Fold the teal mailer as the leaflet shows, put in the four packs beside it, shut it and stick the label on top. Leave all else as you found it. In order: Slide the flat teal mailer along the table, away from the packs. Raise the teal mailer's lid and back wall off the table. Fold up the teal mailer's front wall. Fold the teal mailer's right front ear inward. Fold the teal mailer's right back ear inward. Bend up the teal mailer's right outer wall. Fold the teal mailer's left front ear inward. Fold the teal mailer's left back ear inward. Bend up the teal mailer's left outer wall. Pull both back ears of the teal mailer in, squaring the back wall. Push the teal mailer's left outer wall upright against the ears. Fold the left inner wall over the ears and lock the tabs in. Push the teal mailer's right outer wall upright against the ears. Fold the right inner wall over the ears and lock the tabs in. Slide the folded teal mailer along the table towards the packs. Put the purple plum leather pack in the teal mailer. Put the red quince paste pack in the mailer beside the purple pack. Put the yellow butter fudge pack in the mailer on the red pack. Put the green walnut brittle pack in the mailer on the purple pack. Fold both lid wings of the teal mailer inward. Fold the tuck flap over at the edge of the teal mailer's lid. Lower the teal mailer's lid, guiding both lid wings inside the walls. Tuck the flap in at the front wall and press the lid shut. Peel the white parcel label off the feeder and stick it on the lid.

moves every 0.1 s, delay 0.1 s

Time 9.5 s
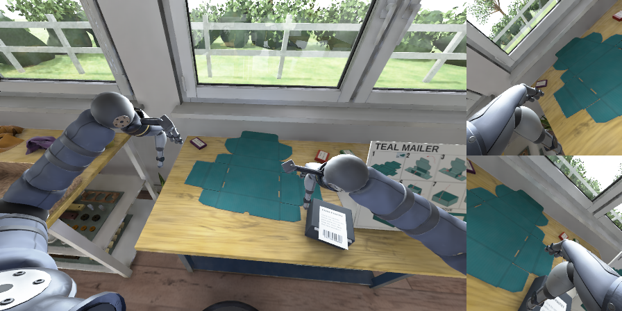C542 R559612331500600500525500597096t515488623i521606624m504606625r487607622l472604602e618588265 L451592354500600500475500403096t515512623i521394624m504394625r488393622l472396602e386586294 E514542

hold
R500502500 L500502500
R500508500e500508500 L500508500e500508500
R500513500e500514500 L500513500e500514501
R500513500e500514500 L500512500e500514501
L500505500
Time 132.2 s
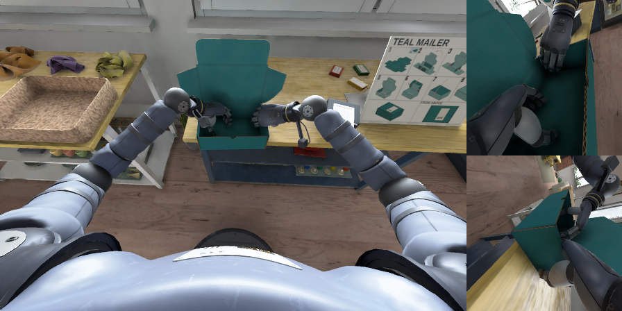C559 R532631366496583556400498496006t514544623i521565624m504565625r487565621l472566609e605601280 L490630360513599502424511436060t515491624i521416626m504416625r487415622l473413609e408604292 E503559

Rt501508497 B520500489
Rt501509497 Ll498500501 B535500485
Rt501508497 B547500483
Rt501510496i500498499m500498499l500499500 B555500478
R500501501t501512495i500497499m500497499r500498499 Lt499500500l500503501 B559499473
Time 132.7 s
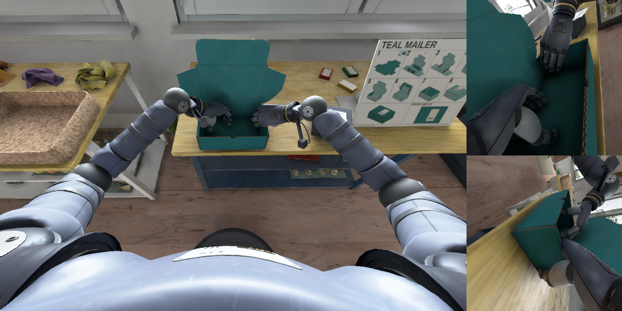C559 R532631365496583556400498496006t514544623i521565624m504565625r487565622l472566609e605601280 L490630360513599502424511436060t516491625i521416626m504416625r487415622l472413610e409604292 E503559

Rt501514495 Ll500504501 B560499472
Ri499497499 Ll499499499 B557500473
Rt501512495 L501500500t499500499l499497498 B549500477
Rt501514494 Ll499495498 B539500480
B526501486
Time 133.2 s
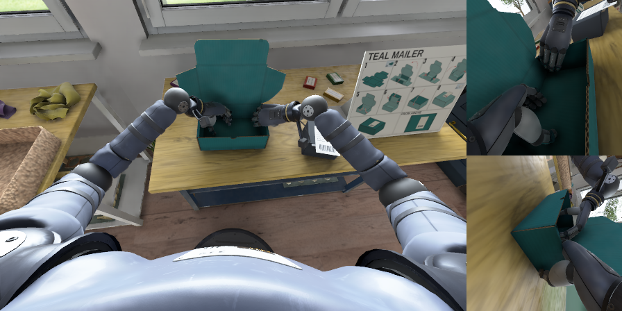C559 R532631365496583556400498496006t514544623i520565624m504565625r487565621l472565609e605601279 L490630360513599501424510436059t514490624i521416626m504416625r487415622l473414609e409604292 E503559

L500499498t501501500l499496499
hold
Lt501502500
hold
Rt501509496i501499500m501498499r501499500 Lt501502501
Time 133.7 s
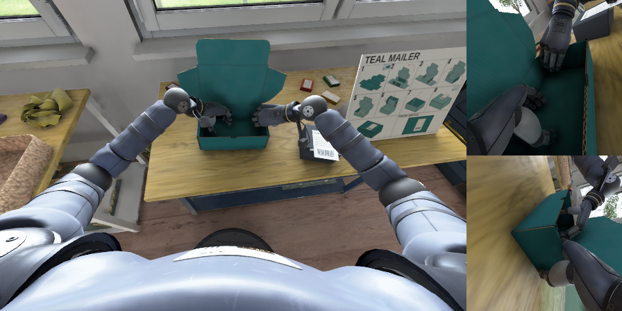C559 R532631366496583556400497496005t513544623i520565624m504565625r487565621l472565609e605601280 L490630360513599502424511436060t514491624i521416626m504416625r487415622l473412609e408604292 E503559

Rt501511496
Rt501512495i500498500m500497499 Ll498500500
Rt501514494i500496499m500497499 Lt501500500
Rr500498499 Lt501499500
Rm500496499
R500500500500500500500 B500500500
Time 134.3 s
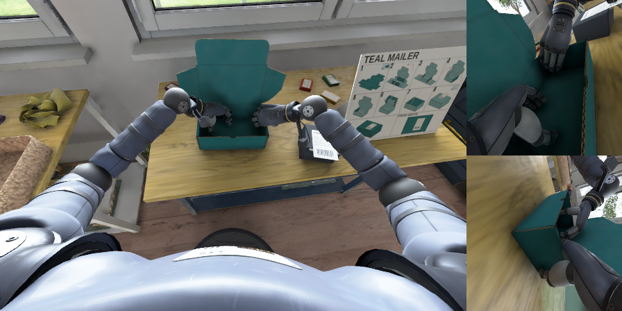C559 R532630365495583556400497496005t513545623i521565624m504565625r488565621l472565609e605601280 L490630360513599502424511436061t516492625i521416626m504416625r487415622l472412609e408604292 E503559

Rt502514495 Lt500499500l500500501e508509496
Rr500499500 Le517518492
Rt502512496i499497500 Ll501501500e523522490
Rt502514494i499496499 Lt499500500e525521490
Rr500498500 Le527520490
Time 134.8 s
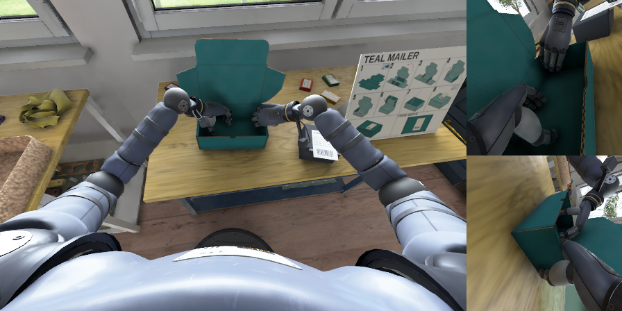C559 R532630365496583556400497496005t513545623i521565625m504565625r488566622l472565609e604601280 L490630360513599501424511436060t516491625i521416626m504416625r487415622l472413609e417612288 E503559

Rt502515494i500495499l500498500 Le524516491
Rm500495498
Rr500497499
Rl501499499
hold
hold
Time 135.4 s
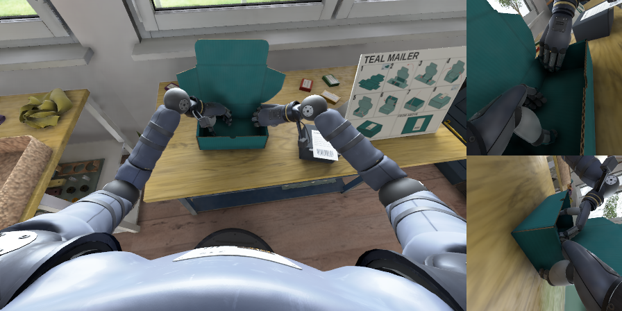C559 R532630365496583556400498496005t513545623i521565625m504565625r488565622l472565609e605601280 L490630360513599501424511436061t515491625i521416626m504416625r487415622l472413609e423616286 E503559

Rt501509496i500497499m500497499r500499500 L500488499
R500500500t500502500i500499500m500499500r500499500 L500475498t500505500i500495500m500495500r500495500l501498500
R500499500t500499500i500501500m500501500r500501500l500501501 L498461497
R500498500t500498500i500503500m500503500r500503500l500503501 L493455494500498500500e498489514
R500495500500500500500t500497500i500504500m500504500r500504500l500504500 L479462486499495500500r500498500l500498500e489494503
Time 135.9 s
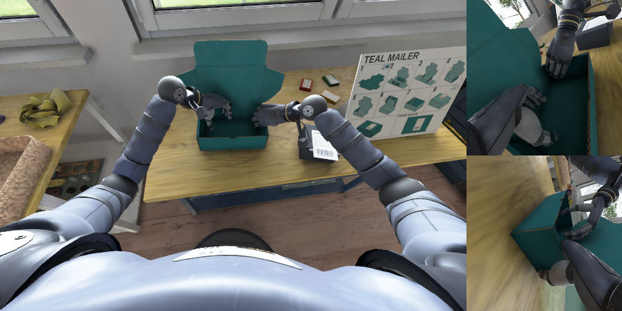C559 R532630365496583556400497496009t513542624i521566625m504566625r487566622l473566610e605601280 L488615359513599502425511435069t515495625i521411626m504411625r487411622l473411609e422612291 E503559

R500489499498500500500t500491500i500507500m500507500r500506500l500506500 L465475479498493500500l499497499
R498474495492501499500t501477500i500515501m500514500r500513500l500512500 L456482474498492500500
R497460491487503498500t502488500i500504500m500503500r500502500l500502500 L453485473498491500500
R499457487486505499500t502486500i500509500m500507500r500507500l500506499 L452487473498490499500
R503464483486508501500t501485500i500513500m500512500r500511500l500511499 L452488473498490499500
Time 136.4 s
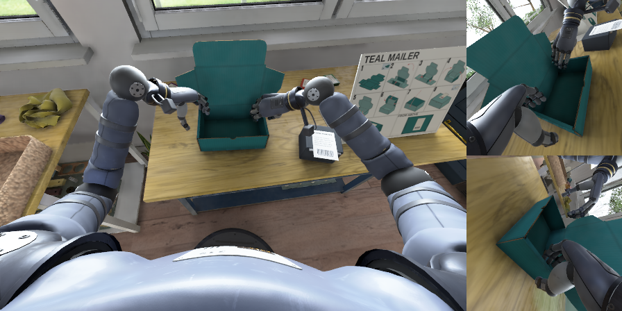C559 R531615361499591542400499500036t514526624i521576625m504576625r487575622l473574609e605594286 L466604346513599502436510424070t515496625i521411626m504411625r487410622l473410609e407612281 E503559

R507475480489513503500t501480500i500519500m500518500r500518500l500517499 L450493475498490500500e471499468
R510484478492516504500t500484500i500512500m500512500r500512499l500512500 L449497477498489500500e474499465
R511489476493517505500i500502500m500503500r500503499 L448501478497489500500e476499462
R511489477493518506500i500496500m500497500 L447502479497489500500e479498461
R510492479493518505500i500495500 L447503480497489500500e483499461
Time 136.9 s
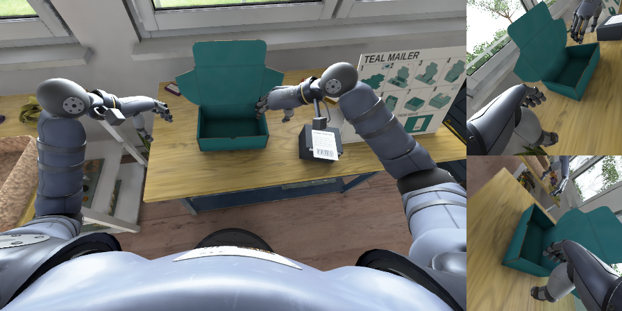C559 R536606349501596527405493529070t515506624i521591625m504590625r487589621l473590609e612592281 L439602333514599501453507412070t515496625i521411626m504411625r487410622l473410609e393611262 E503559

R510496481493518505500 L447503480497489500500e488499462
R509500484493518505500 L446504480498489500500e493501464
R508503486492517505500 L445504481498489500500e496502467
R507504487492517505500 L446504482498490500500e499502472
R507504487493517505500 L447504483499490500500
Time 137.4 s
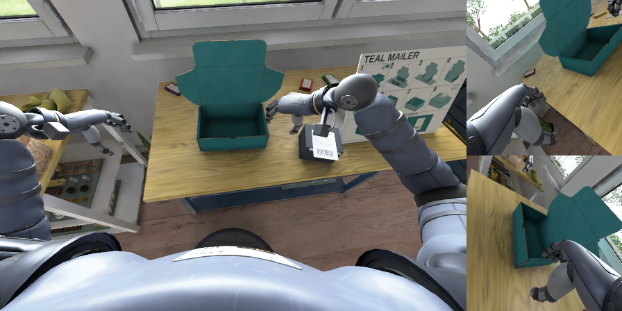C559 R541606339498599514420490560068t515505624i521588625m504589625r487589621l473590609e617593273 L410604323515599501472505404070t515496625i521411626m504411625r487410622l473410609e390612244 E503559

R508503487493518505500 L457504485499492500500
R509502487493518504500 L469503489499494501500
R511501488494517504500 L484501495499497501500
R512500487494517505500 L494501499
R511499487494518505500
